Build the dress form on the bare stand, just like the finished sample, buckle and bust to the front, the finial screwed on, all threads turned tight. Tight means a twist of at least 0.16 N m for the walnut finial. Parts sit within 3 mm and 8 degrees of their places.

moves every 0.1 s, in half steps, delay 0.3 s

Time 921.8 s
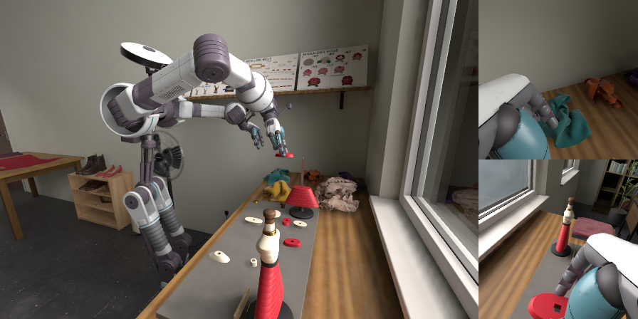C515 R551557492535593484461499408022t522526653i523583655m509556579e480468445 L531567586536592485462500408043t522486653i522399655m509446593e481518679

R551510529t503520496
R532508517
R515504505
R504502500t502514497i502487497
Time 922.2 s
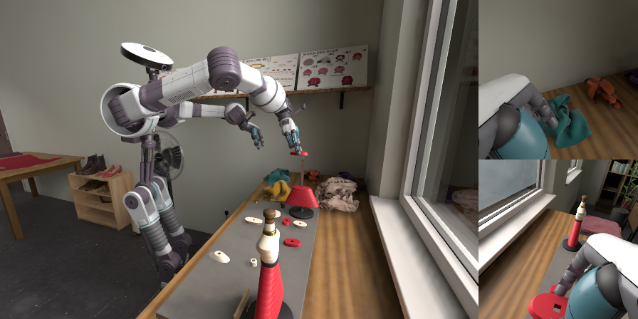C515 R570558502534593485461499408022t522526653i523583655m509556579e488474461 L531567586536592485462500408043t522486653i522399655m509446593e481518679

Rt501510498i501491498
hold
R500502500
R500506500
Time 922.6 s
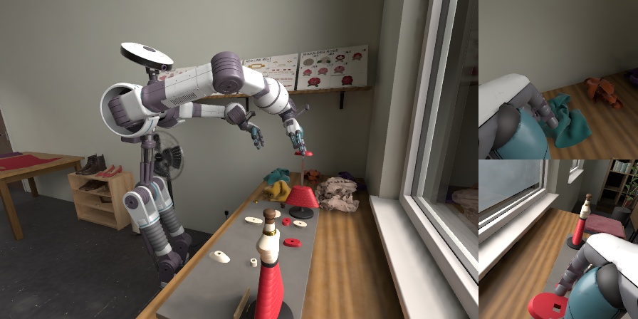C515 R574559504535592485461500408023t523526653i523583655m509556579e489476465 L531567586536592485462500408043t522486653i522399655m509446593e481518679

R500510500
R500514500
R500516500
R500520500
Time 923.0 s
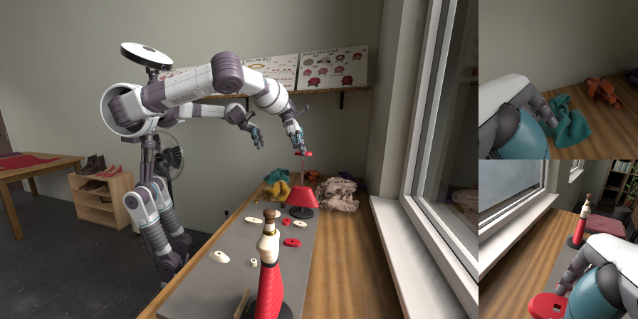C515 R574560504536592485461500408023t523526653i523583655m509556579e489476465 L531567586536592485462500408043t522486653i522399655m509446593e481518679

R500522500
R500524500
R500526500
R499530502
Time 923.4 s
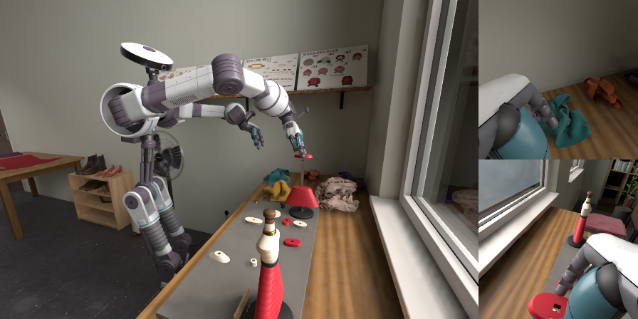C515 R574563504536592485461500408023t523526653i523583655m509556579e490478465 L531567586536592485462500408043t522486653i522399655m509446593e481518679

R499538502
R500548500
R500562500
R500576500e508538511
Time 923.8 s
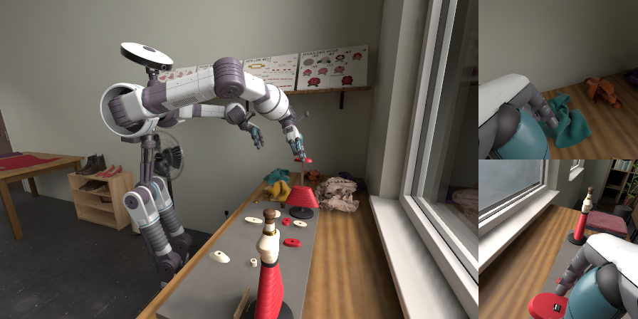C515 R574568504536592485461500408023t523526653i523583655m509556579e491481465 L531567586536592485462500408043t522486653i522399655m509446593e481518679

R500584500
R500582500i501490498
R498578499t500510499
R498566499
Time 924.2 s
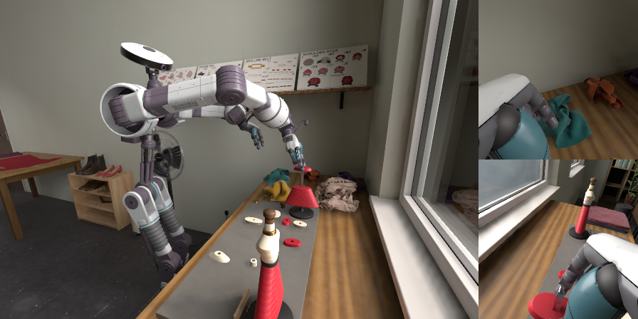C515 R574581504536592485461500408023t523526653i523583655m509556579e493488467 L531567586536592485462500408043t522486653i522399655m509446593e481518679

R500554500
R499538502t500511498
R497528501t500510498e501528498
R500514500e499520493
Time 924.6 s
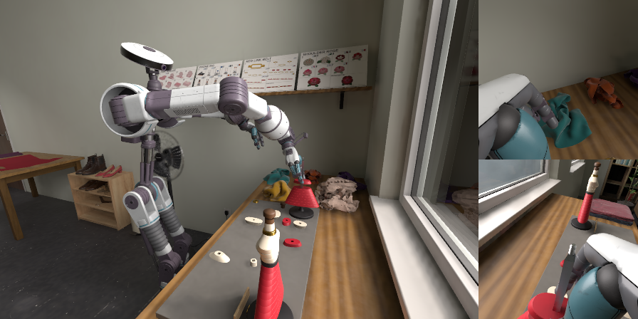C515 R574597504535592485461500408023t523526654i523583655m509556579e494497469 L531567586536592485462500408043t522486653i522399655m509446593e481518679

Rt500510498
Rt501512498i502488497
Rt500514498i502486497
Rt500512498i501489497
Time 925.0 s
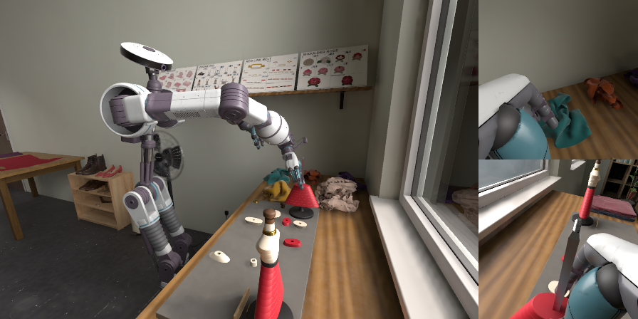C515 R574602504536592485461500408023t523526653i523583655m509556579e494502469 L531567586536592485462500408043t522486653i522399655m509446593e480518679

R500506500t500504499i500496499
Rt500499500i500501500
R500504500
R500500500t500499500i500501500
R495488502t500499500
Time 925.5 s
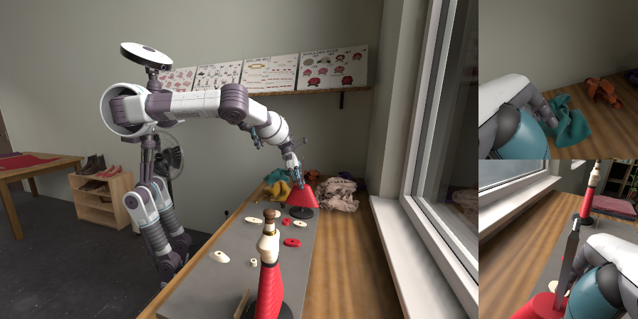C515 R574602504536592485461500408024t524526653i523584655m509556579e494502469 L531567586536592485462500408043t522486653i522399655m509446593e480518679

R488480503t500497500i500502500
R480472504t499494500i499508500m500499504
R474472499500498500500t499493500i499511500m500500507
R464478483500496500500t498496500i499508500m500500507
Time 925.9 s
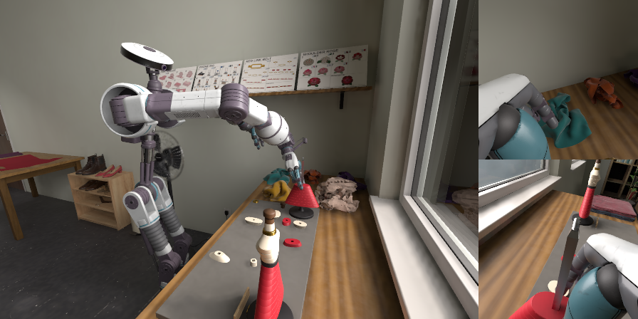C515 R574601504536592485461500408027t524524653i522586655m509556579e494502469 L532567586536592485462500408043t522486653i522399655m509446593e481518679

R453490460499496502500t499500500m500500508
R448508437501494503500t499502500m500500506
R449522420502492501500t499503500m500499505
R456538410502490501500
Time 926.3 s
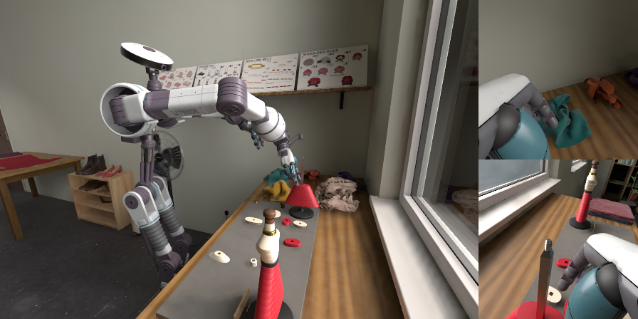C515 R567596503537592485463500407038t522517653i521596655m508555586e493497464 L531567586536592485462500408043t522486653i522399655m509446593e480518679

R466548408500488500500t500501500i500499500m500500502
R475554408499488502500
R480558411499488502500e464538423
R486556409500490500500e458550420
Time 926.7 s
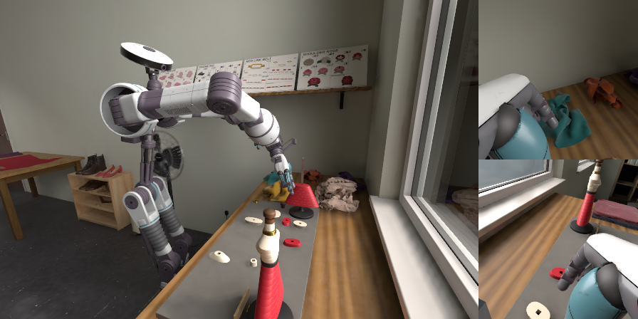C515 R558601487537592488469500405035t521520653i521596655m509554592e487494448 L531567586536592485462500408043t522486653i522399655m509446593e480518679

R488558408500490500500e451562417
R490554409501490498500e453550427
R487558412501492498500
R487554421501494498500e462532449
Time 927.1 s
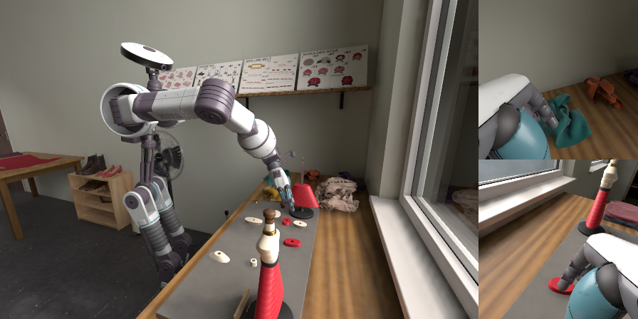C515 R554613468538592491476500403035t521520653i521596655m509555593e480501432 L531567586536592485462500408043t522486653i522399655m509446593e480518679

R486548431500496500500e459544452
R483550443e463546460
R483548452
R486540469
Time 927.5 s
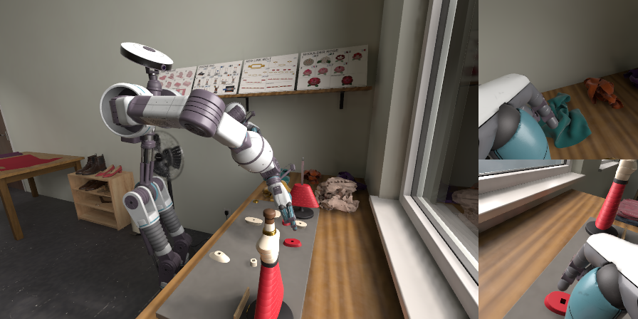C515 R552624451538592493482500402035t521520653i521596655m509555593e471509420 L531567586536592485462500408043t522486653i522399655m509446593e481518679

R491528482
R495516493
hold
hold
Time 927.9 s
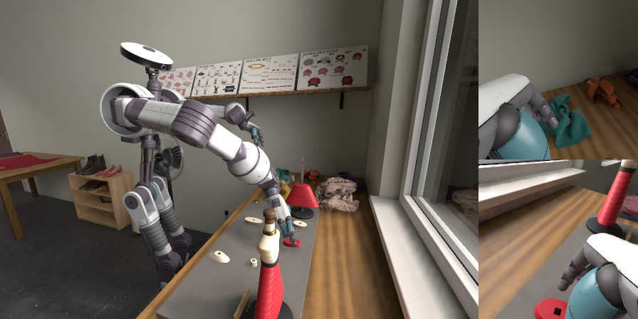C515 R549633443538592493482500402035t521520653i521596655m509555593e466517414 L531567586536592485462500408043t522486653i522399655m509446593e480518679

hold
R499510502t500503500i500495500
R499520502t500505500i501493500
R499524502i501493500
R502518501t500504500i501493500
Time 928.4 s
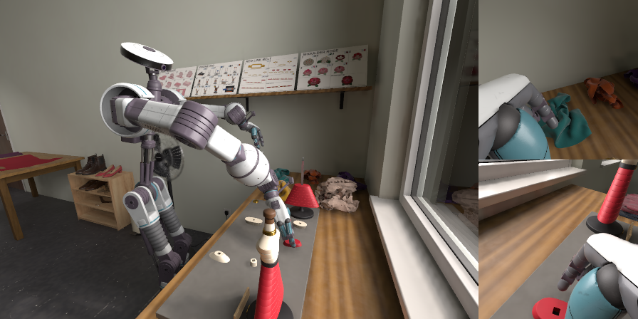C515 R548634442538592493482500402034t521520653i521596655m509555593e465518413 L531567586536592485462500408043t522486653i522399655m509446593e480518679

Rt500504500i501493500
Rt500504500i500493500
Rt500504500i501493500
Rt500504499i501495498
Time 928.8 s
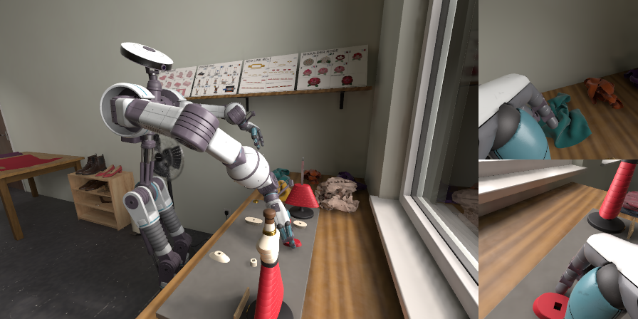C515 R548637443538592493482500402025t521526653i523587655m509555593e466520414 L531567586536592485462500408043t522486653i522399655m509446593e480518679

R501506498t500511498i501489497m500500497
Rt501518496i502484495m500499496
Rt501519496i502484495
Ri503483495m500500496
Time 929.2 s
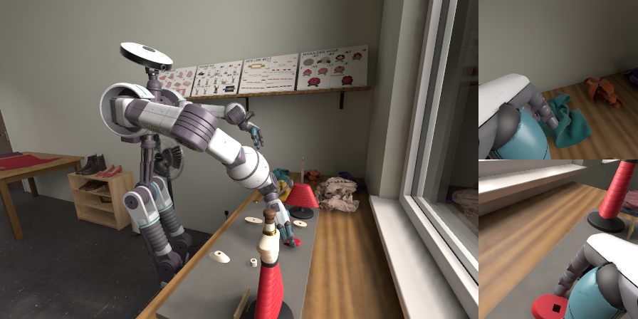C515 R548637443538592494482501402022t522526653i523583655m509555593e466520414 L531567586536592485462500408043t522486653i522399655m509446593e480518679

R500506496m500500496
Rm500500496
R500504496i502484496m500500496
R500494496
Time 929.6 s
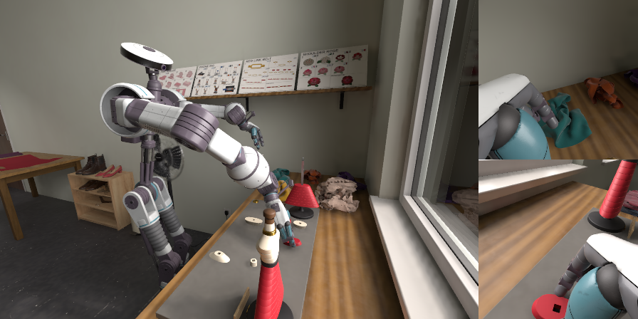C515 R548637443538592494482501402021t522527653i523581654m509554587e466520414 L531567586536592485462500408043t522486653i522399655m509446593e480518679

R499482497m500500496
R500464504498500499500t501516497i502486496m500500496
R498450513t501510499i501491498
R497440521t501508499i501492499m500501498
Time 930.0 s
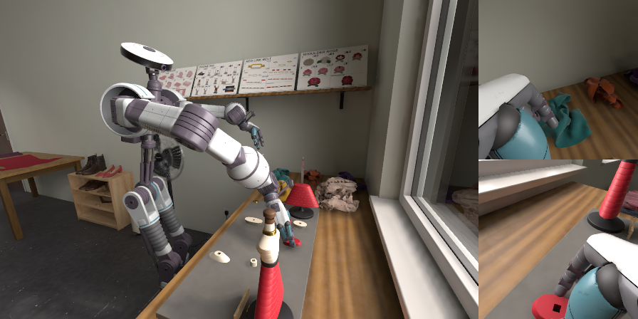C515 R548637443538592494482501402021t522527653i523582655m509554583e465520414 L531567586536592485462500408043t522486653i522399655m509446593e481518679

R496432527500502500500m500502499
R497424534499506502500t501511498i501490498e506456505
R499414539499508502500t501512498i502488497e513452510
R504406548500510500500t501514497i502486496e515452516
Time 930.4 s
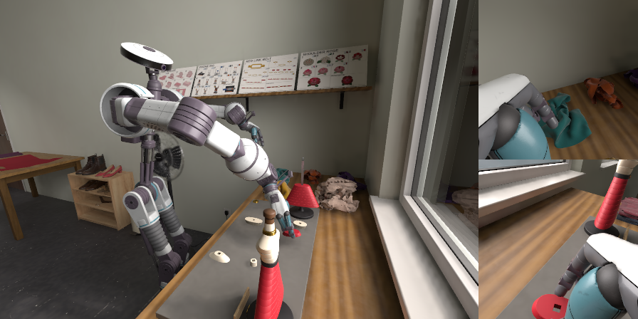C515 R548626445539592493482500402021t521527653i523583655m509555579e465515412 L531567586536592485462500408043t522486653i522399655m509446593e481518679

R503406555500512500500t501516497i502485496
R508402557499514502500t502518496i503484495
R512404559499514502500t502519496i503483495
R518408560499514502500
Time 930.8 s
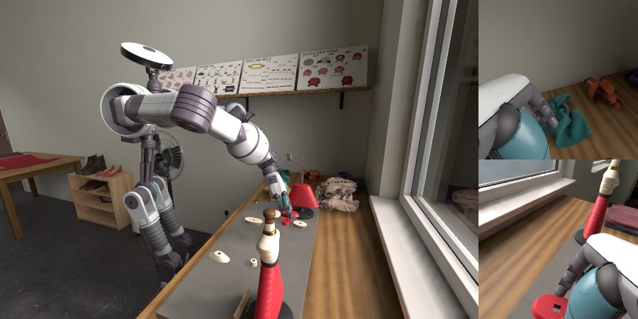C515 R548608454539592491477500403022t521527653i523582655m509556579e466506414 L531567586536592485462500408043t522486653i522399655m509446593e481518679

R524408560499512502500
R532414562501512503500e536456555
R539418563500512500500e538434569
R541428557500508500500e535438570
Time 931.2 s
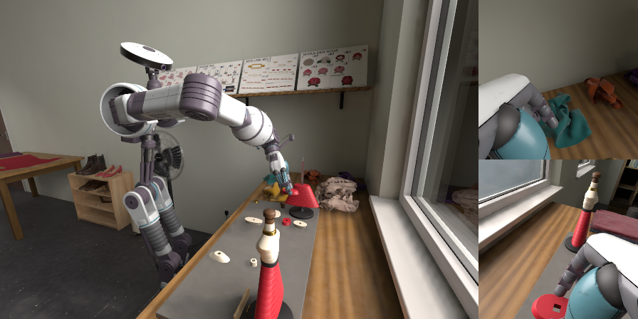C515 R550588465537592487468500405021t521527653i524582655m509556579e471498420 L531567586536592485462500408043t522486653i522399655m509446593e480518679

R542434556500504500500e529452565
R547442555t502516497i502486496e530450572
R556440560t502517496i502484495e530450581
R560444569t502516497i502485496e533468584
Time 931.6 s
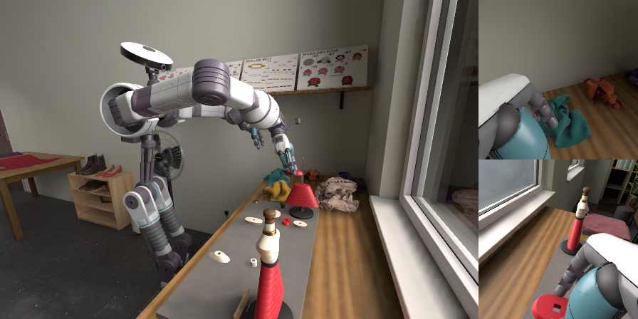C515 R558572477536592485461500408021t521527653i524582655m509556579e478487432 L531567586536592485462500408043t522486653i522399655m509446593e480518679

R560456575t502517497i502484496
R546476575t502518496i502483495
R532488568
R513500551
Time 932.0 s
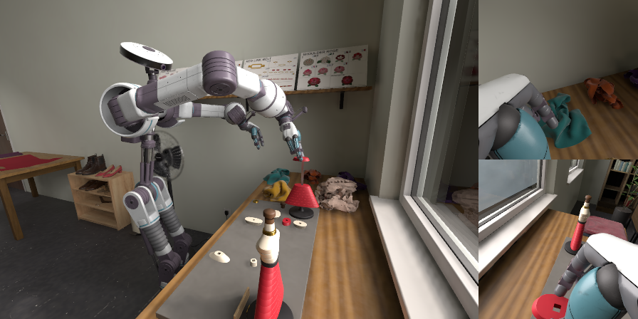C515 R569561490536592485461500408021t522528653i523582655m509556579e484478447 L531567586536592485462500408043t522486653i522399655m509446593e480518679

R504506533t502515497i502485496
R499506515t502513498i502487497
Rt501508499i501492499
R500500500
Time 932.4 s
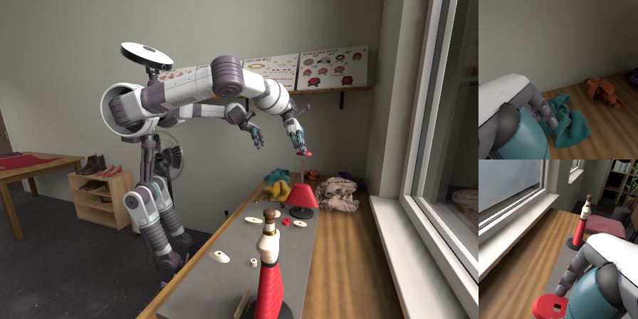C515 R574559503535592485461500408021t522528653i523582655m509556579e489479461 L532567586536592485462500408043t522486653i522399655m509446593e481518679

Ri501492498
hold
R499504502500502500500
R499508502
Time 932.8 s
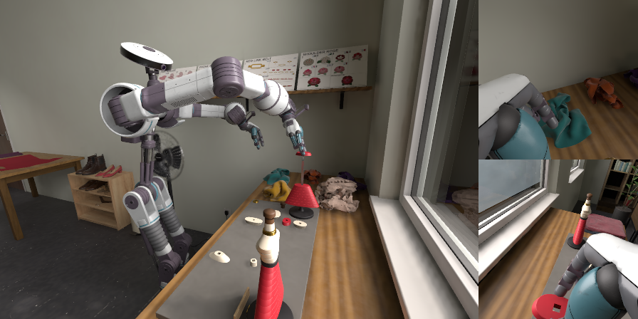C515 R574559504536592485461500408022t522527653i523583655m509556579e490480462 L531567586536592485462500408043t522486653i522399655m509446593e480518679

R499514502
R500516500
R500518500
R500522500
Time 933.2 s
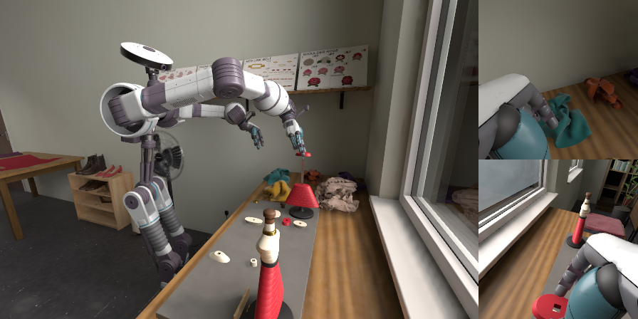C515 R574561504536592485460500408022t522527653i523583655m509556579e490481463 L531567586536592485462500408043t522486653i522399655m509446593e480518679

R500524500
R498528499
R500530500
R499536502
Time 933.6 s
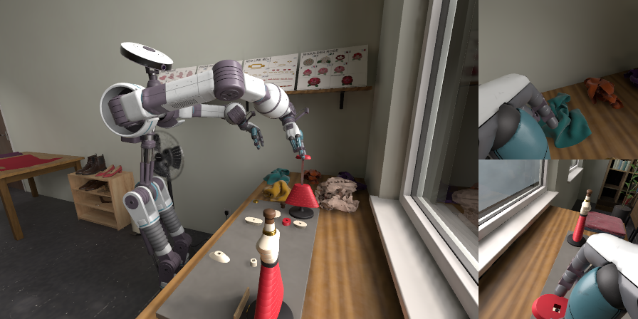C515 R574565504536592485460500408022t522527653i523583655m509556579e490482463 L531567586536592485462500408043t522486653i522399655m509446593e480518679

R499544502
R500556500
R500568500
R500576500
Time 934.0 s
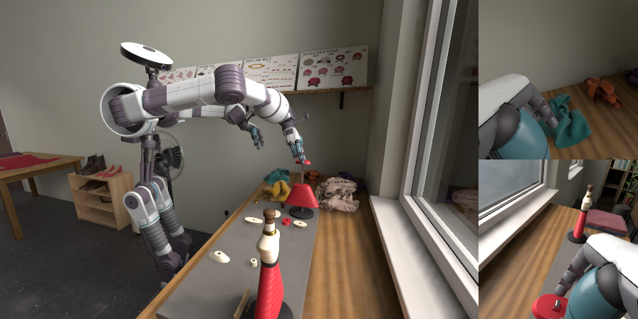C515 R574571504536592485460500408022t522527653i523583655m509556579e491486463 L531567586536592485462500408043t522486653i522399655m509446593e480518679

R500576500
R500570500
R500558500
R497550501
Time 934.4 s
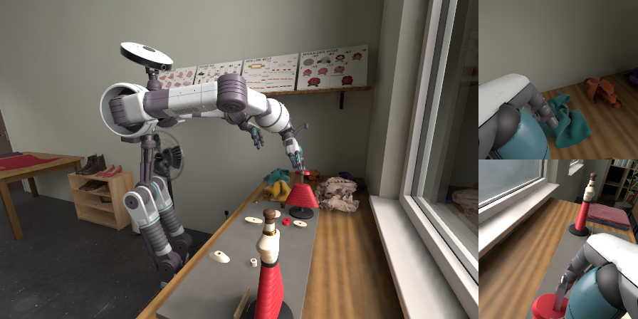C515 R574585504535592485460500408022t522527653i523583655m509556579e493494465 L531567586536592485462500408043t522486653i522399655m509446593e480518679

R497536501
R500526500
R500512500t500509498i501491498
Rt500511498i502489498
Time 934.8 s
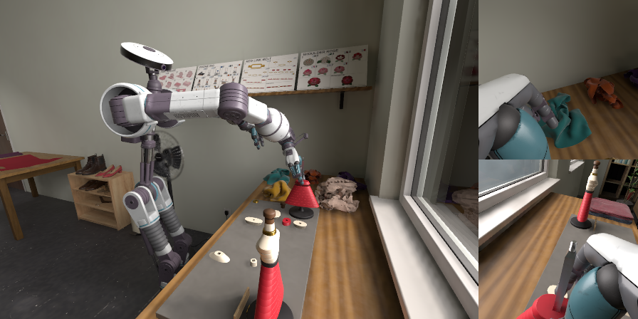C515 R574596504536592485460500408022t522527653i523583655m509556579e494501467 L531567586536592485462500408043t522486653i522399655m509446593e480518679

Rt500513497i502487497
Rt499515497i502485496
Rt499512498i501488497
Rt500504499i501496499
R500504500t500499500i500501500
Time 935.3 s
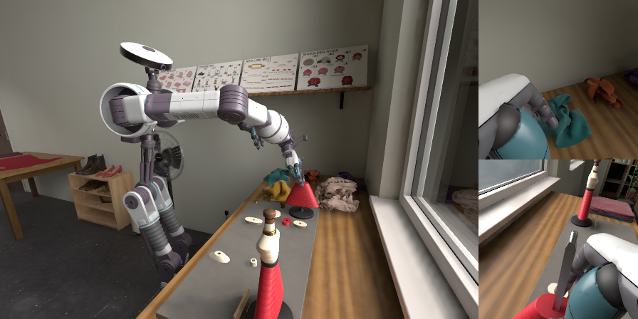C515 R574599504536592484460500408021t523528653i523583655m509556579e494503467 L531567586536592485462500408043t522486653i522399655m509446593e480518679

hold
R500498500t500499500i500501500
R495486502t500499500
R489478504t500497500i500502500
R480476506t500494500i499508500m500499504
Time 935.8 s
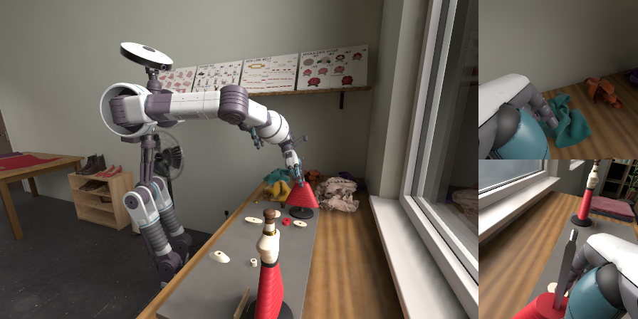C515 R574599504536592485460500408024t523526653i523584655m509556579e494504467 L531567586536592485462500408043t522486653i522399655m509446593e480518679

R470480503500498500500t499496500m500498509
R455498496500494500500t499499500m500498509e493480472
R446516488499492502500t499502500m500500507
R460518490m500500505
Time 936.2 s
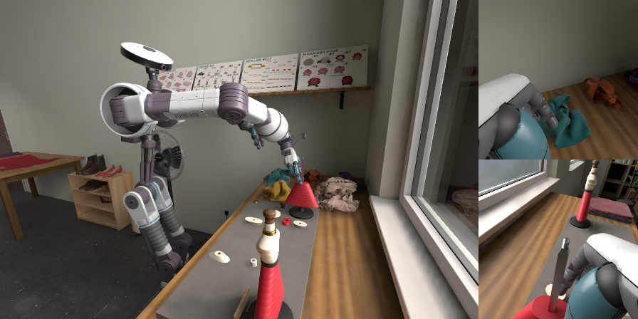C515 R572596505536592485460500408029t523523653i523588655m509556580e494501466 L531567586536592485462500408043t522486653i522399655m509446593e480518679

R484506497m500500504
hold
hold
hold
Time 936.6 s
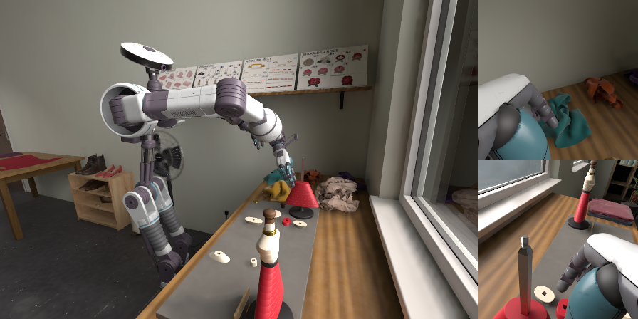C515 R563597504536592486464500407031t522522653i522593655m509554590e492498460 L531567586536592485462500408043t522486653i522399655m509446593e481518679

hold
R484518488500496500500t500503500i500495500
R468534478500492500500t500505500i500494500
R460546472500490500500i500494500
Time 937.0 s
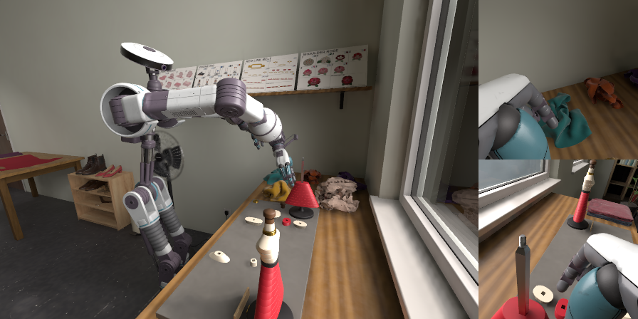C515 R563597504536592486464500407030t522523653i522593655m509554592e492498460 L531567586536592485462500408043t522486653i522399655m509446593e481518679

R465542470500490500500t500504500i501494500
R472546467500490500500t500504500i501494500
R479548466499488502500i501494500
R486550464497488501500t499504500i500494500
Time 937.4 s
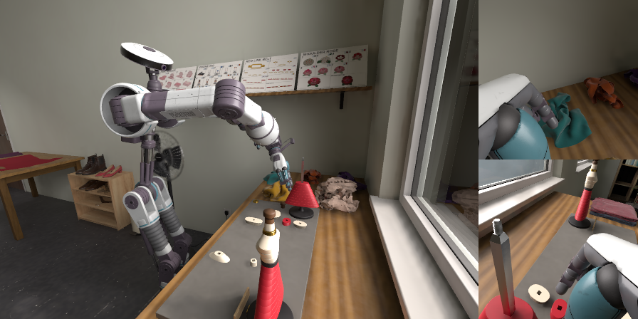C515 R558602501537592487468499405024t522527653i522588655m509554592e490500455 L531567586536592485462500408043t522486653i522399655m509446593e480518679

R489550464498490499500t499504500i500494500
R489552462500490500500t500504500i501494500
R493550463500490500500t500505500i501494500
R495546469500492500500t500505500i501494500m500500501e489532477
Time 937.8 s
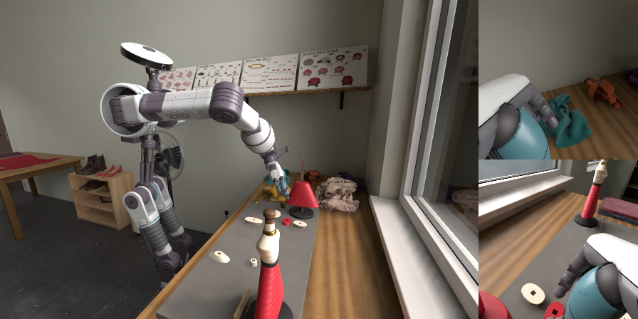C515 R553612494537592489476499403016t522531653i523580655m509554592e488503449 L531567586536592485462500408043t522486653i522399655m509446593e480518679

R497542474498494499500t500505500i500494500e484544473
R498538477498494499500t500505500i501494500e487540476
R499534479t500505500i501494500
R497530483500498500500t500505500
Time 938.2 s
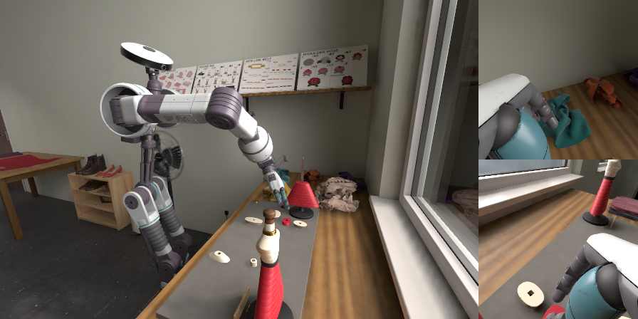C515 R552622487538592491482498402007t521536653i524573655m509554593e486508444 L531567586536592485462500408043t522486653i522399655m509446593e480518679

R499522488500498500500t500505500
R502518492t500505500
R501516494t500505500
R501510498498500499500t500505500
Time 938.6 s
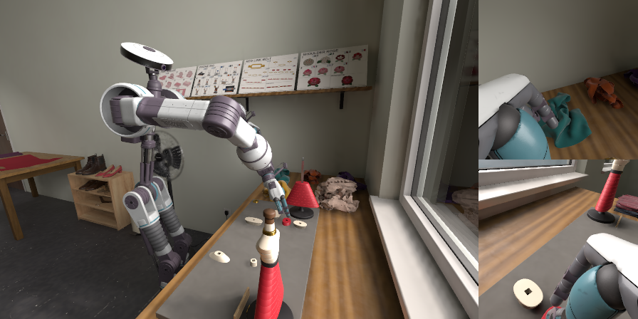C515 R551629482538592492485497401000t522542653i525566656m509554593e484514441 L531567586536592485462500408043t522486653i522399655m509446593e480518679

Rt500502500i500499500
R500500500t500505498i501494498m500500499
Ri500495498m500499496
Rt500503499i500499500m500500496
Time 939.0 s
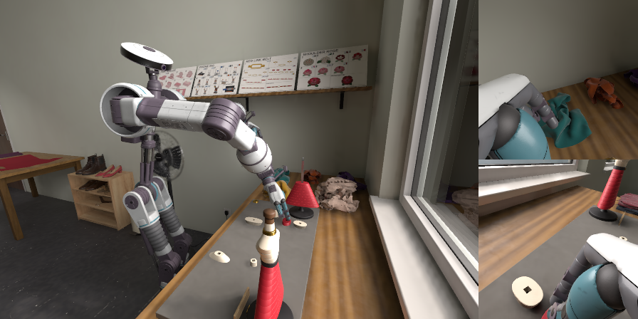C515 R552632481538592492486497401000t522547654i525565655m509554593e484516441 L531567586536592485462500408043t522486653i522399655m509446593e480518679

hold
Rm500501500
hold
Rt500504499
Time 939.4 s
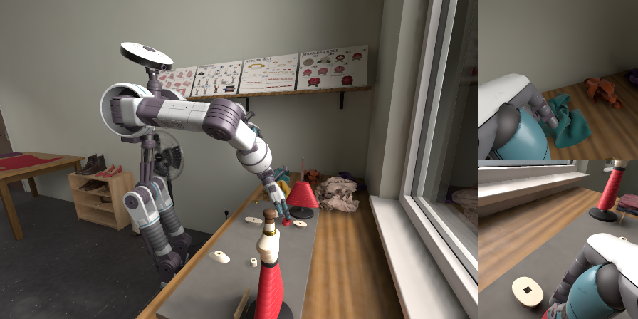C515 R552632481538592491486496401000t521547653i525562654m509554591e484516441 L531567586536592485462500408043t522486653i522399655m509446593e480518679

Rm500500499
hold
hold
Rm500500499
hold
hold
Rt500503499
hold
hold
hold
Rm500500499
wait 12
R500502500t500502499
R498506499
R498510499t500503499
R498512499m500500499
